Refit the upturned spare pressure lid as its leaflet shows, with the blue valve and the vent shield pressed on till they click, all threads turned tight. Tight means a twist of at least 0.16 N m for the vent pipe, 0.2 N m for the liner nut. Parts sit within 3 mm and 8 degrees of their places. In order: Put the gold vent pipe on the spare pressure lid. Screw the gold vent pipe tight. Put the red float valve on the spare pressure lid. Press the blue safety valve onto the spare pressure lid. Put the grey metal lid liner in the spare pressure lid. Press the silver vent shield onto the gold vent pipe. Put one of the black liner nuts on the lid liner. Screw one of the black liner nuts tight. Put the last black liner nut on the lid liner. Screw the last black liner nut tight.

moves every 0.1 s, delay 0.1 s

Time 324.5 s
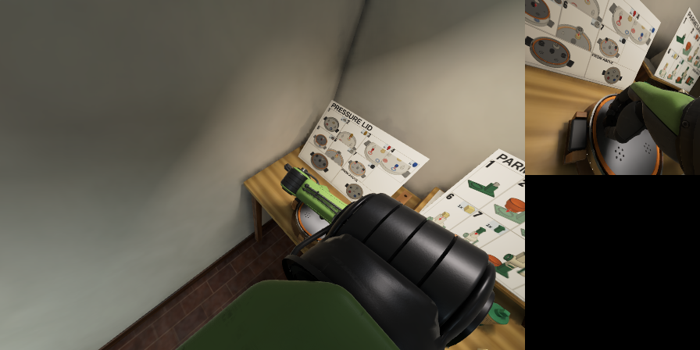C555 R554678342501600500599499517018t514531624i524565625m506563625r490543556e577624282 E463554

R502499501500497500500t501504499i500498500m500499500
R502499501499481501500t499500500i500501500m500501500
R502499501499462502500t500499500i500502500m500503500
R501500501499452502500t500498500i500504500m500504500
R500500500500450500500t500497499i500505500m500504500
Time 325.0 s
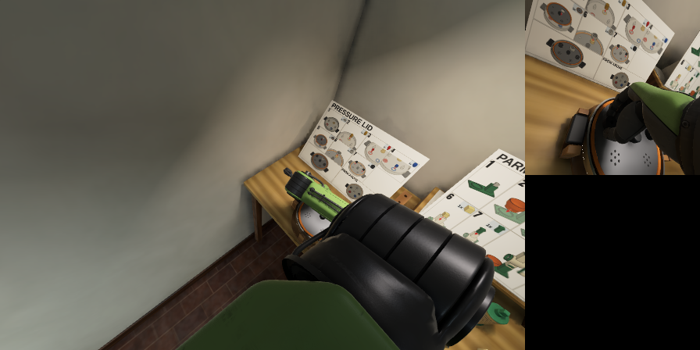C555 R555678343500600500590501543022t515528625i524566625m506564625r490543556e584620279 E463554

R499500499501450500500t499496499i500503500m500504500r500498504
R499501499502450500500m500503500r500497506
R499501499501450500500r500497507
R499500499500450500500m501501500r500499506
R499500499499450500500
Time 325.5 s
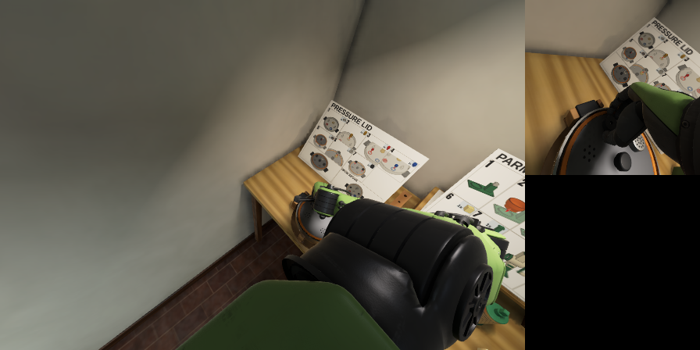C555 R555678343501600501523499597032t515523624i524570625m506570625r490540562e605599279 E463554

R499500500498450500500
R499500500499450500500t500501500r500500501
R499499499500453501500
R500499499500470502500
R501499499500489501500
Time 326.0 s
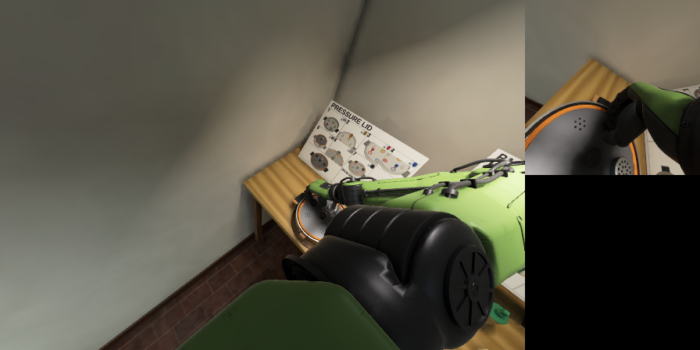C555 R554678343501600500438500579032t515523624i524570625m507570625r490540566e610575295 E463554

hold
hold
hold
hold
Rt500504500i500495500m500496500
hold
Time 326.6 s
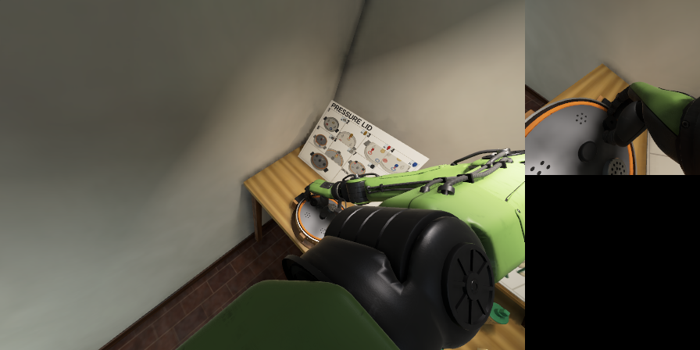C555 R554678343500600500431500572031t515524624i524570625m507570625r490540566e609573297 E463554

Ri500495500m500496500
Rt500503500i500495500m500495500
Ri500495500
Rt500498500i499500500m500498500
Rt501505499i499497499m500498499
Rt501511497i499495498m499496498r500500497
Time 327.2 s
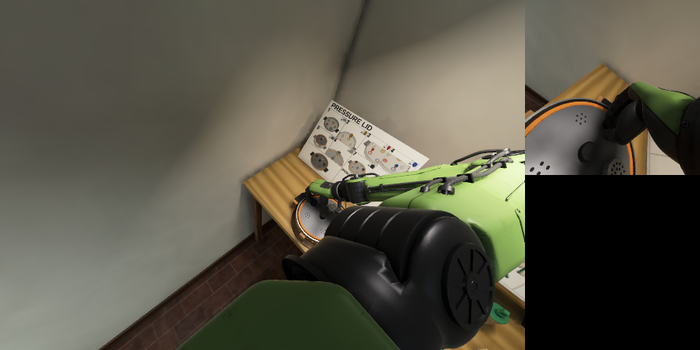C555 R554677343500600500431500573022t515526624i524564626m507564625r490540566e609573297 E463554

Rt502516496i499492497m499494497
Rr500500497
R499501500500510500500i499492498m500494498r500500497
R499501501499530499500t501514496
R500500500500544500500r500501497
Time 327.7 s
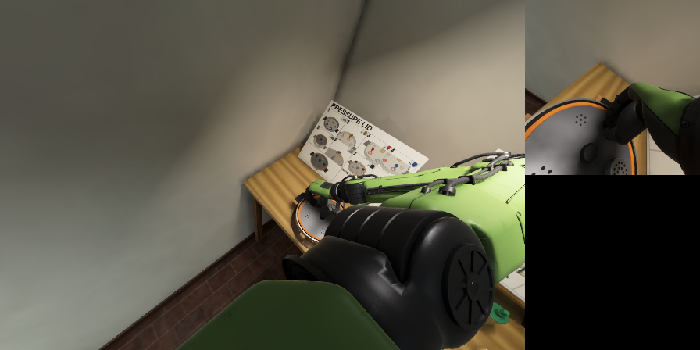C555 R554678343500600500439500580019t515528624i524562625m506563624r490540561e610574296 E463554

R500500500501549500500r500501497
R500501500502549500500
R501501500501549500500r500501498
R501500501500549500500
R501500501499550500500
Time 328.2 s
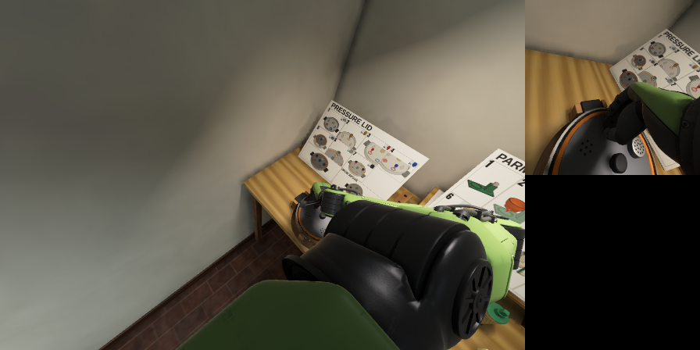C555 R554678343500600501523499597019t514529624i524562625m506563625r490542557e606596280 E463554

R501500501498549500500r500501499
R501500501499549500500
R501500500500549500500
R501500500501549498500
R500500499500539497500
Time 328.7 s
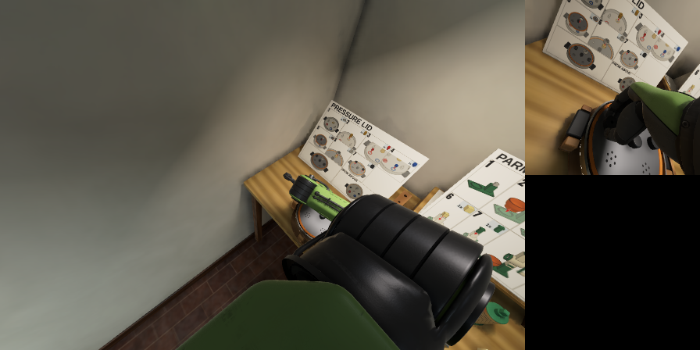C555 R554678343499600500591501542019t514529624i524562625m506563625r490543556e586619278 E463554

R500500499500519498500
R501500499500505499500t504513496m500493497
hold
hold
R501500500t501507499i499496499m500497499
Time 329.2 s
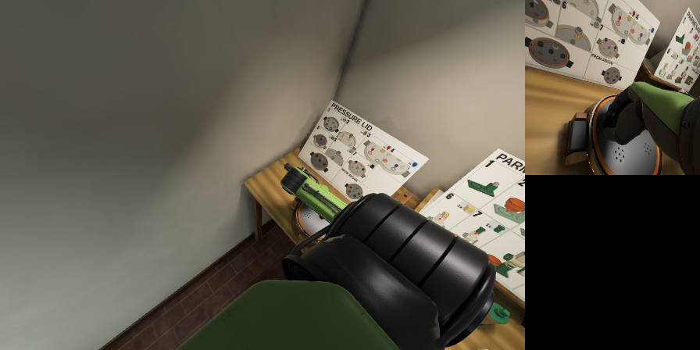C555 R554678343501600500599499517019t515529624i524563625m507563625r490543556e577624282 E463554

R501500501500496500500t499500500i500499500m500501500
R502500501499480502500t499499500i500502500m500502500
R502500501499462502500t499498500i500503500m500503500
R501500500499452502500t499497500i500504500m500504500
R500500500500450501500i500504500m500504500
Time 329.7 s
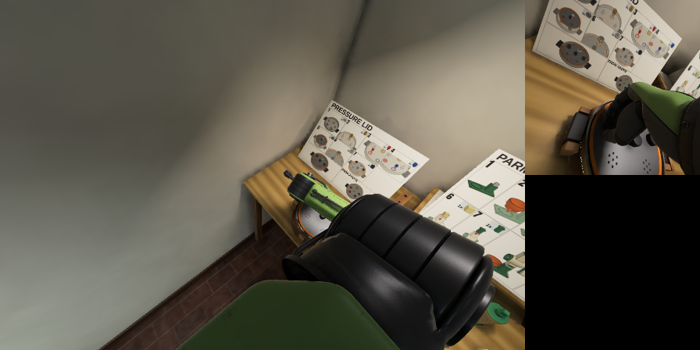C555 R555678343500600499586501551025t514525624i524565626m507566625r490543556e584620279 E463554

R499500500501450500500t500498499
R498500500502450500500
R498500499501450500500i500503500m500501500r500499501
R499500499500450500500t500501501r500499505
R499500500499451500500t501500501r500498506
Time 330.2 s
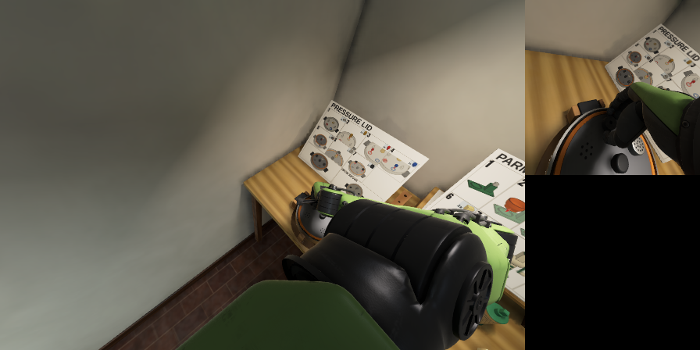C555 R555678343501600501513499599032t514523623i524570626m507569625r490542557e605599279 E463554

R498500500498450500500i499500500r500498506
R498500500499450501500m500501501r500499505
R499499500500454501500
R500498499501471501500
R500499499500489501500
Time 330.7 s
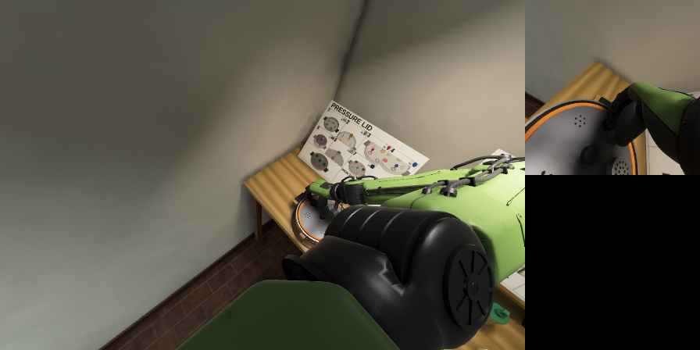C555 R554678343501600501434500575033t515523624i523570626m507571626r490540565e610575295 E463554

hold
R500500500500500500500
R500500500
hold
hold
hold
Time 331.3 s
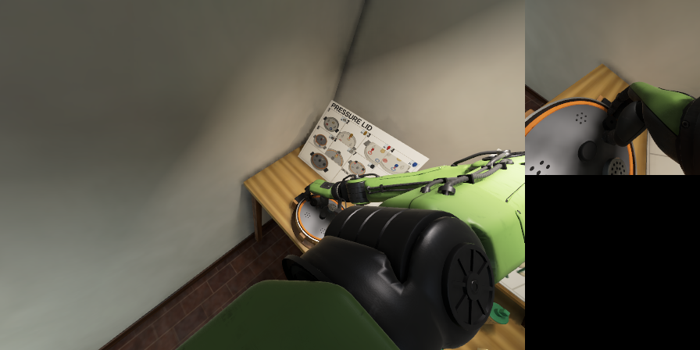C555 R554678343500600501431499572033t515523624i523570626m507571626r490540566e609574297 E463554

hold
R499499500
hold
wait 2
Rt500505500i500494500m500494500
hold
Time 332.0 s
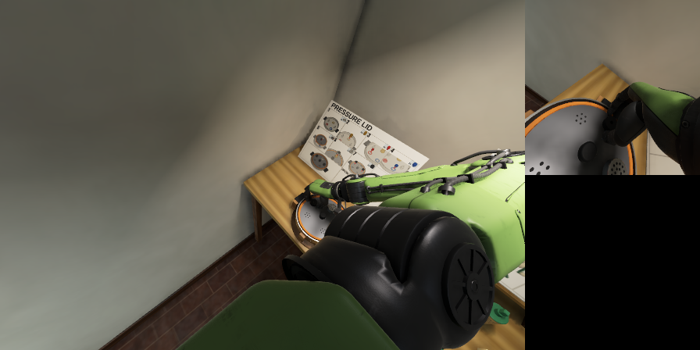C555 R554678343500600501431500572032t515523624i523570626m507570626r490540566e609574297 E463554

Ri500494499m500494499
Rt500504500i500494499m500494499
Rt500499500i500495500m500494500
Rt500503499i500499500m499498499
Rt501510498i499498499m499497498r500500498
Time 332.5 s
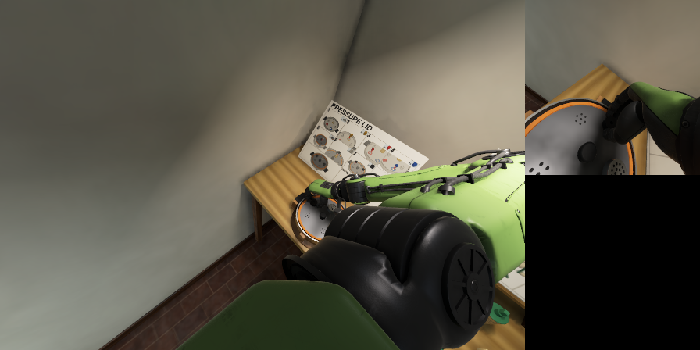C555 R554677343500600501431499572021t515526624i524562626m507563626r490540566e609574297 E463554

Rt501516496i499496498m499494497r500500497
R500501500500511500500i499494498m500493497
R499501501499530499500t501515496i499492498m500491497r500500497
R500501500499544500500r500500497
R500501500501549501500i499494498
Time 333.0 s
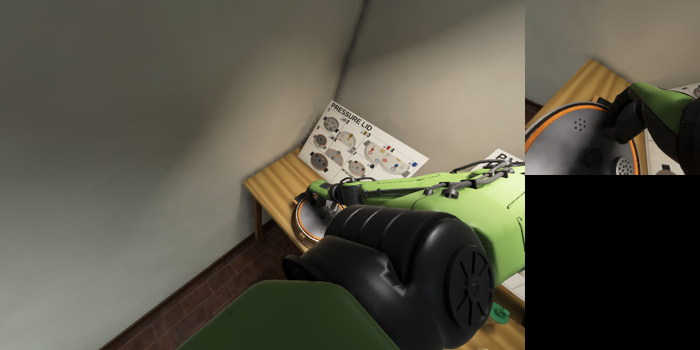C555 R554678343501600500453501589019t515529624i524562625m506563625r490540562e610577294 E463554

R501501500501550500500r500501497
R500501500501549500500
R500501500499549500500
R500501501498550500500i499493498r500501498
R501500501498550500500
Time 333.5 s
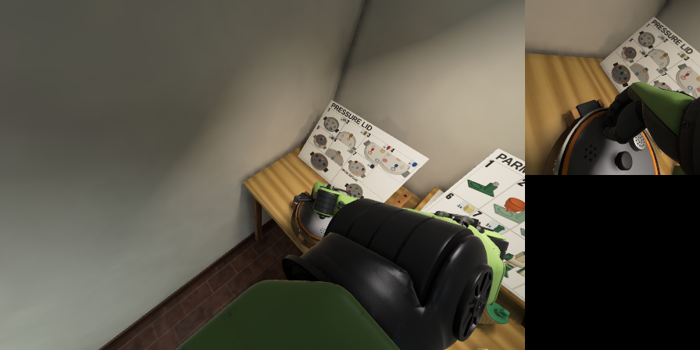C555 R554678343500600500540500592018t515529624i524562625m506563626r490541558e603602278 E463554

R501500501499550500500
R501501500500550500500r500501499
R500501500501550498500
R500500499501539497500
R500500499500519498500
